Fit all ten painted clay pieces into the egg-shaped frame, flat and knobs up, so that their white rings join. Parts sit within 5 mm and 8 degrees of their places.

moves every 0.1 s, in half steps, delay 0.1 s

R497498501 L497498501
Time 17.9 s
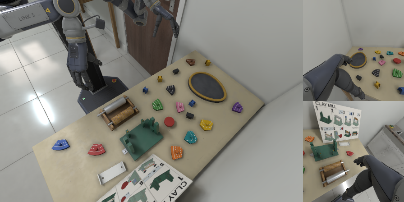C560 R449613345521597513478517404096t515488623i521606624m504606625r487607622l472604602e374566331 L524619423506587452404519521096t515512623i521394624m504394625r487393622l472396602e488641501

R498500499
R495506496502498501500
R492514491504492499500e486522493
R491522484506488500500e477536488
R486530478509484499500e470548488
R481536475510482497500e462566487
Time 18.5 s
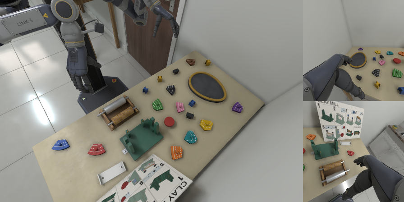C560 R448616343520597517483520404096t515488623i521606624m504606625r487607622l472604602e371570329 L524618423506587452404519521096t515512623i521394624m504394625r487393622l472396602e488641501

R478540471508478496500e451574489
R475544468508476494500e444580496
R472544465507476492500e442590503
R470542464504476489500e436596514 Le496500499
R466540463500476487500e435600524
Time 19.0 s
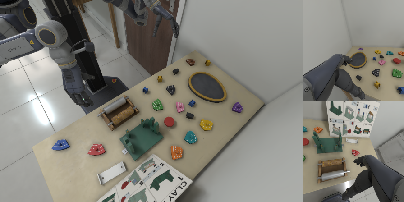C560 R442627334519594529505529404096t515488623i521606624m504606625r487607622l472604602e357591327 L524618423506587452404519521096t515512623i521394624m504394625r487393622l472396602e489641501

R462538462496478486500e440596534
R462536464493482485500e443592542
R461528466490484486500e452586549
R460524467487488487500e461578552
R464522469487492489500e470570551
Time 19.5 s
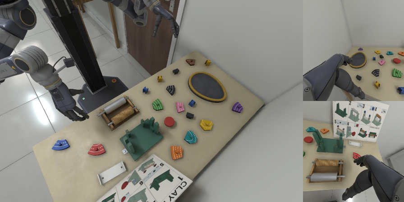C560 R433637324525592530528523407096t515488623i521606624m504606625r487607622l472604602e340617337 L524618423506587452404519521096t515512623i521394624m504394625r487393622l472396602e488641501

R467518474488492492500e479558548
R469512479489494494500e486546542
R476510483491498495500e491536533
R484506490492500497500e495524521
R492502497
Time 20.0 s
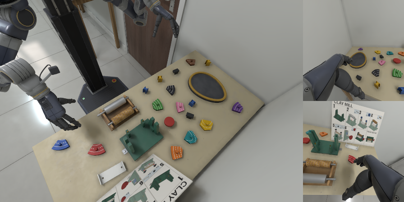C560 R425642316531592522535511407096t515488623i521606624m504606625r487607622l472604602e334632350 L524618423506587452404519521096t515512623i521394624m504394625r487393622l472396602e488641501

R496500499498500499500
hold
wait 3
R499498504
hold
R497498503
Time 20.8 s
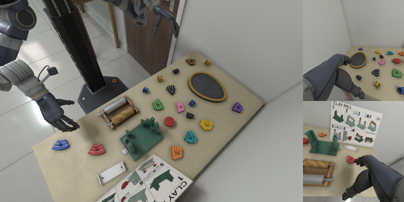C560 R424643315532593520535509407096t515488623i521606624m504606625r487607622l472604602e334634351 L524618423506587452404519521096t515512623i521394624m504394625r487393622l472396602e488641501

hold
hold
hold
L498502499
L498512493499496504500
L497526484497490508500
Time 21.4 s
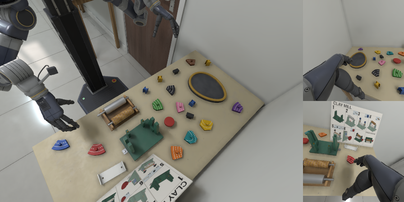C560 R423642315532593520535509407096t515488623i521606624m504606625r487607622l472604602e334634351 L524619422506587452404519521096t515512623i521394624m504394625r487393622l472396602e488641501

L496540473494486511500e486520485
L491554465494484513500e481522483
R499498502 L481562457494480513500e475528474
L469566447492480512500e471532469
L457564441490482509500e465532467
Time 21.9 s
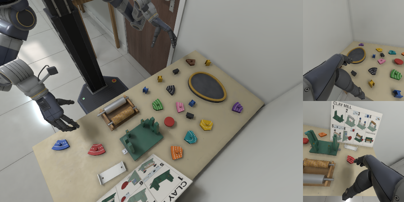C560 R424642315532593520535509407096t515488623i521606624m504606625r487607622l472604602e334634351 L522631414504585448401509507096t515512623i521394624m504394625r487393622l472396602e483647496

L444560441489482509500e463532466
L434552439487486506500e460530469
L427542441484490503500e459526471
L425528447483492500500e460522474
L426516456483494500500e465518478
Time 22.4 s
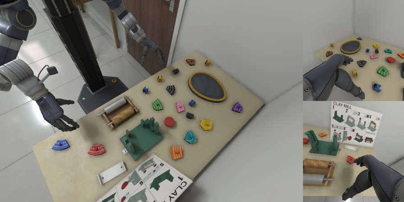C560 R423642315532593520535509407096t515488623i521606624m504606625r487607622l472604602e334634351 L507647396507579439400502492096t515512623i521394624m504394625r487393622l472396602e472656487

L432508464485498501500e470514483
L446504473487500502500e475510487
L463500483489500501500
L483498494
hold
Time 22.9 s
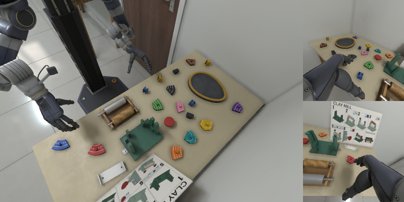C560 R423642315532593520535509407096t515488623i521606624m504606625r487607622l472604602e334634351 L490649385508570429401500489096t515512623i521394624m504394625r487393622l472396602e465659483

L499500502
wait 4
L501498504
hold
hold
hold
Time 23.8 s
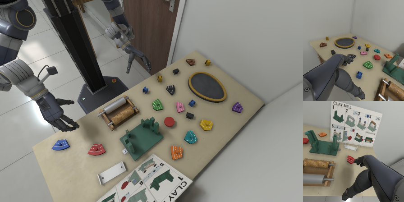C560 R423642315532593521535509407096t515488623i521606624m504606625r487607622l472604602e334634351 L490649385508570429401500489096t515512623i521394624m504394625r487393622l472396602e465659482

Ri499500500m500495500r500499500
Ri497500500m500471496r500482501l500495503
Ri495500500m501446477r501452490l503467506
Ri495500500m502447460r502437461l507440489
Rm502468455r502455449l507442460
Rm501489470r501481459l502469454
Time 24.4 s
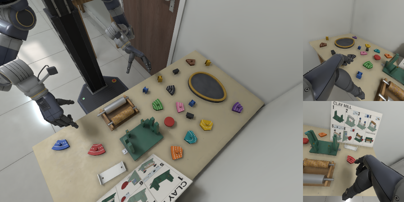C560 R423642315532593521535509407074t515488623i516605624m505549595r489548599l477556602e334634351 L490649385508570429401500489096t515512623i521394624m504394625r487393622l472396602e465659482

Rl501494468
Rr501500496l501501491
Rr501500498l501500498
R497500501500498500500t500508502i500486502r500500496l501500498
R496502499t500512502i500483502r500500496
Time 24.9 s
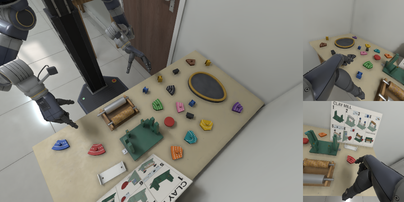C560 R423642315532593521535509407072t515488623i515605624m506544574r490540569l479539562e334634351 L490649385508570429401500489096t515512623i521394624m504394625r487393622l472396602e465659482

R492506491501496498500t500511501i500485501l500500498
R484510484499490496500t500511500i500489500
R478512478500486494500t500509500i500489500
R472516471500484494500t500510500i500489500
R466522463501480492500t500510500i500489500
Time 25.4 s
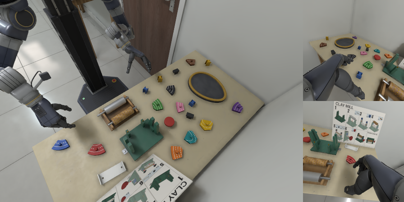C560 R420645311533591524544508410042t515505625i515581626m506544574r490540566l479539560e331636354 L490649385508570429401500489096t515512623i521394624m504394625r487393622l472396602e465659482

R460524457499476489500t500509500i500495500
R457526452499472489500t500509500i500496500
R456530451501472490500t500500499e494490494
R457530452501472490500t500499499i500495499m500500499r500500499l500500499e499486485
R460528457501474490500t500502500i500499500m501500500r500501500l500501500e507486479
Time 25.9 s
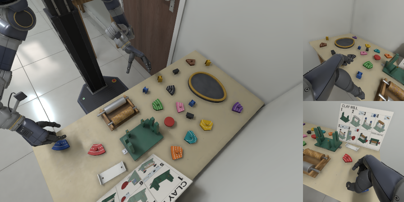C560 R409653297534588534565504424028t515515624i515573626m506543574r490540566l479539559e329636357 L490649385508570429401500489096t515512623i521394624m504394625r487393622l472396602e465659482

R464528462503478492500t500505500e512484477
R469528466502480494500m500500501l500500501e515482474
R476530473501482496500t500502500i500498500 L501500504
R482530479501486496500t500502500i500497499m500500498r500500498l500500499
R487528487499492496500i499500500m500501500r500499500l501500500
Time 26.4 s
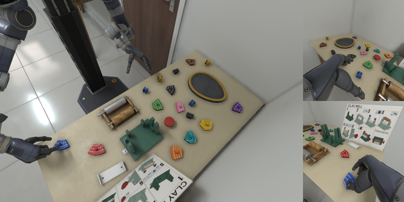C560 R400662288532584543579501439024t515519624i515572626m506543574r490541566l478539560e332632351 L490649385508570429401500489096t515512623i521394624m504394625r487393622l472396602e465659483

R491526495498496499500m500500501
R494520498500498500500i500502500m500500501
R498510499
R501504503
hold
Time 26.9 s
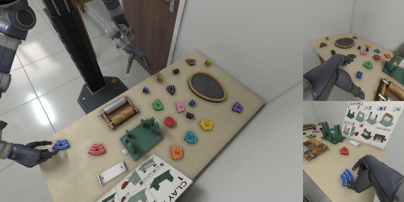C560 R398667286532584545581500441023t515520624i515572625m506544574r490540566l479539560e335631349 L490649385508570429401500489096t515512623i521394624m504394625r487393622l472396602e465659483

hold
R499498502
hold
R504504508t500505500i500496500
R510514514
R513520517
R509520516t500504500i500496500
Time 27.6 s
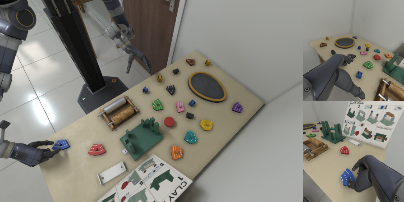C560 R399669287532584544581500441018t516524624i515570625m506543574r490540566l479539560e335633350 L490649385508570429401500489096t515512623i521394624m504394625r487393622l472396602e465659483

R505514510t499504500
R502506505i499496500
Rt500504500i500496500
Rt500504500i500496500
Rt499504500i500495500
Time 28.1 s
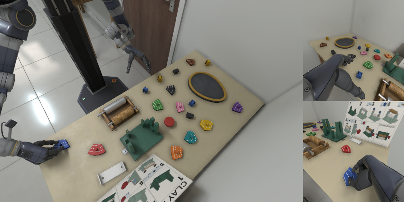C560 R401673289532584544581500441011t516528624i515565625m507543574r490540566l479539560e335635352 L490649385508570429401500489096t515512623i521394624m504394625r487393622l472396602e465659483

Rt499504500i500496500
Rt499505500i500495500
Rt499505500i500495500
Rt499501500i500495500
Rt499503499i500497499m500500499r500501499l500500499
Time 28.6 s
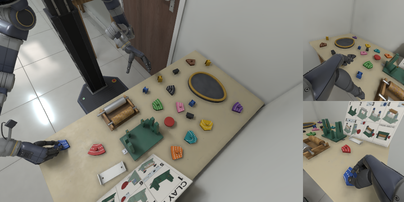C560 R401672289532584544581500441004t516533625i516559626m507543574r490540566l479539560e335635352 L490649385508570429401500489096t515512623i521394624m504394625r487393622l472396602e465659483

Rm500500498r500501498l500500498
R501492504m500500497 L494500498
R501480504r500500498l500500498 L484500492
R502460505498508499500e484494503 L470502481
R506442508498518499500 L453506471e491508459
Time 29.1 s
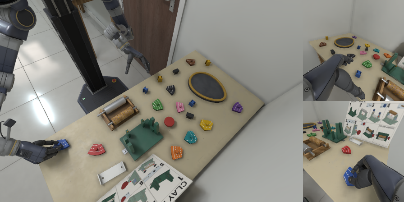C560 R401670289532584544580500441003t515533625i516559626m507544571r490541564l479539557e335635351 L487649384508570429401500489096t515512623i521394624m504394625r487393622l472396602e463660481

R506440513500524500500 L438510466500496500500e516500448
R510452514502528501500t501503499m500500499r500500499 L429510465498494499500e526494437
R512462515500530500500 L421512471497494501500e524490430
R513470517500532500500 L412516491499490502500e506494434
R513476517500534500500 L410518516500484500500e469502454
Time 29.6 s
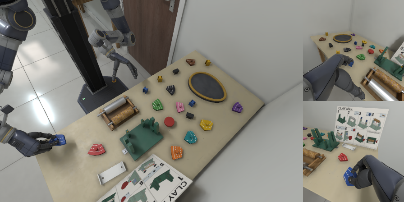C560 R404657291542584534562500422003t515533625i516559626m507544571r491540563l479539557e329637357 L469652374512569429401500483096t515512623i521394624m504394625r487393622l472396602e466660466

R513478517500536500500 L427518547500480500500e442514497
R513480517500536500500 L447520575500478500500e440518532
R514482520500534500500 L469518589500478500500e443516563
R515482518500534500500 L485514588499480502500
R517482518500536500500 L493510576499484502500
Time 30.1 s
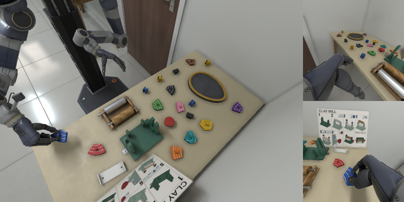C560 R408651295551584518533500406003t515533624i516559626m507544571r491540563l479539557e327642365 L454657391526569433407500464096t515512623i521394624m504394625r487393622l472396602e453663468

R515484518500536500500 L498508563500488500500e400486607
R513484517500536500500 L500504542500492500500e422482579
R515484518500536500500 L500502525498496499500e458486543
R518486517500534500500 L502500511e483494519
R518484517500534500500 L501500504e496498505
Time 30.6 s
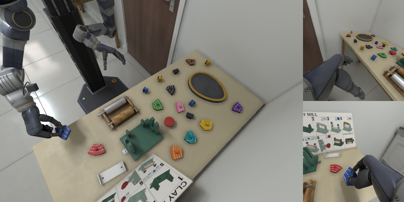C560 R412647299554584499498500400003t515533624i516559626m507544571r491540563l479539557e332647368 L453659404531569435410499456096t515512623i521394624m504394625r487393622l472396602e432660490

R516484516500536500500 Le500498500
R516484516500534500500
R514484515500530500500
R508486513500524500500
R506490508500516500500
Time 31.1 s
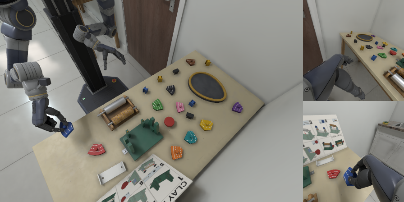C560 R416643302552584482468500405003t515533624i516559626m507544571r491540563l479539557e340648364 L453659404531569435410499456096t515512623i521394624m504394625r487393622l472396602e431660491

R504494506500508500500
R503496503499504502500
hold
hold
R499500504
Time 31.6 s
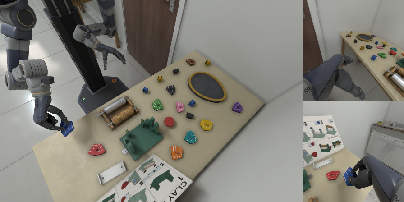C560 R417642302550584479462500408003t515533624i516559626m507544571r491540563l479539557e343647361 L453659404531569435410499456096t515512623i521394624m504394625r487393622l472396602e431660491

R499498504 L501498503
R499488502e497486497 L501490503e501490498
R501472503e497470497 L499474502e501474498
R501460503e499460497 L499460502e501462496
R501450503e502456494 L501450503e503462491
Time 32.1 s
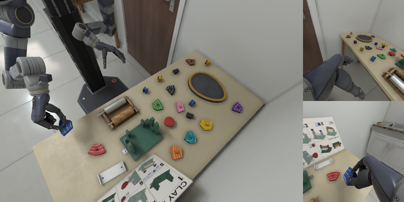C560 R416638303550584479462500408003t515533624i516559626m507544571r491540563l479539557e342644361 L453655403531569435410499456096t515512623i521394624m504394625r487393622l472396602e432657491

R499450502e502456494 L499450502e504464489
R499454502e499458496 L499456502e502462494
R499462504e499462502 L499464502e499460502
R501474504e498470512 L499476502e494458513
Le494476511
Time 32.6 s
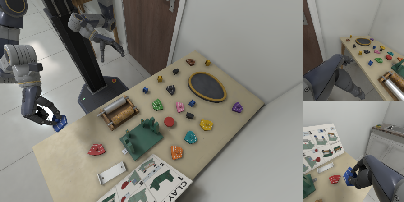C560 R416626303550584479462500408003t515533624i516559626m507544571r491540563l479539557e342632360 L453643403531569435410499456096t515512623i521394624m504394625r487393622l472396602e432646489

L501500504
R499500502
hold
hold
B501501502
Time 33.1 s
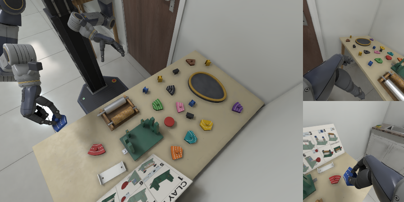C560 R417626302550584479462500408003t515533624i516559626m507544571r491540563l479539557e342630361 L453642403531569435410499456096t515512623i521394624m504394625r487393622l472396602e431643491

B505507508
B510515517
B516524527
B521533536
B526541544
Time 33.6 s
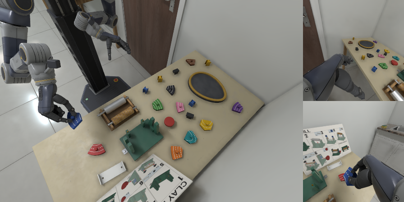C560 R435626306552584482468500405003t515533624i516559626m507544571r491540563l479539557e354630360 L465642409536569437413500450096t515512623i521394624m504394625r487393622l472396602e436643494

L505500504500500500500 B529546551
B531550556
B532553559
B534555560
B534555560
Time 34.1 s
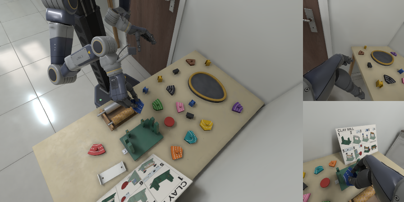C560 R497626325554584494488500401003t515533624i516559626m507544571r491540563l479539557e404630361 L505642433548569446426500433096t515512623i521394624m504394625r487393622l472396602e457643509

B532553559
B530550556
B528545550
B525538543
B520531535
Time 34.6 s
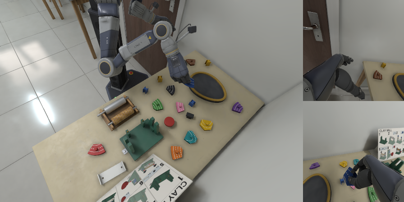C560 R553626359554584505510500400003t515533624i516559626m507544571r491540563l479539557e456630373 L538642465558569457441499419096t515512623i521394624m504394625r487393622l472396602e476643530

B515523526
B509514516
B504506506
hold
hold
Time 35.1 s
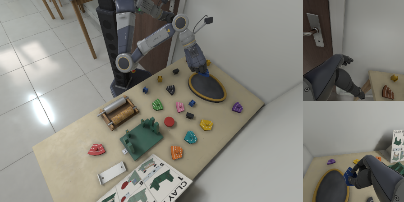C560 R570626372553584508517499401003t515533624i516559626m507544571r491540563l479539557e475630382 L547642477561569461447499415096t515512623i521394624m504394625r487393622l472396602e482643539

hold
hold
R502498505500500500500
hold
hold
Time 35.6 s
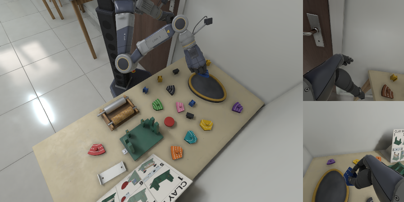C560 R569626371554584509517500401003t515533624i516559626m507544571r491540563l479539557e475630381 L547642476561569462447500415096t515512623i521394624m504394625r487393622l472396602e482643539

hold
hold
R500502506500506500500
R502508511500512500500
R505518516500520500500
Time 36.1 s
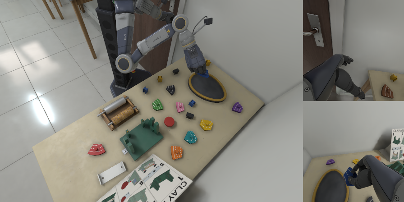C560 R569627372554584507513500401003t515533624i516559626m507544571r491540563l479539557e476631382 L547642476561569462447500415096t515512623i521394624m504394625r487393622l472396602e482643539

R506524521500528500500
R506526525498534499500
R508528526498536499500
R508528526500536500500e547498512
R508528526500538500500e549496511
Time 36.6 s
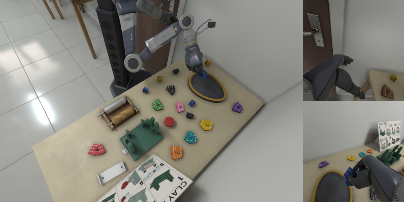C560 R571634377554584491484500401003t515533624i516559626m507544571r491540563l479539557e485633386 L547642476561569462447500415096t515512623i521394624m504394625r487393622l472396602e482643539

R508528526500536500500
R509526524500536500500
R511524525500534500500e547522567
R511524523500534500500e537540608
R507530523501534503500e533532615
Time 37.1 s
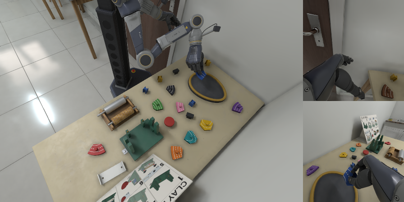C560 R574642383548584473451500413003t515533624i516559626m507544571r491540563l479539557e498635395 L547642476561569462447500415096t515512623i521394624m504394625r487393622l472396602e482643539

R507530523500534500500e531518601
R507530523498534499500e532506591
R509530524500536500500e535496582
R509532524500536500500e538486574
R509534524500536500500e539480564
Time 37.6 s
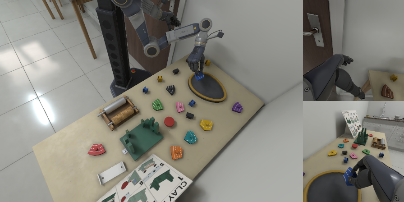C560 R576650388535584459425500434003t515533624i516559626m507544571r491540563l479539557e507638423 L547642477561569462447500415096t515512623i521394624m504394625r487393622l472396602e482643539

R509534524500534500500e539476552
R509536522500532500500e539472541
R507536517501528498500e534474531
R504536514501522498500e526478524
R501530509500514500500e518484517
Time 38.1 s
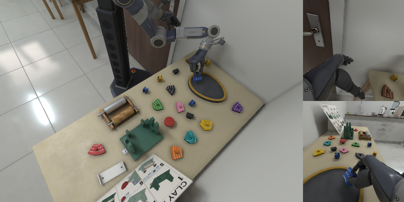C560 R578661393522584450408500460003t515533624i516559626m507544571r491540563l479539557e517632437 L547642477561569462447500415096t515512623i521394624m504394625r487393622l472396602e482643539

R501522504500506500500e511490512
R499512502
hold
hold
hold
R498500499
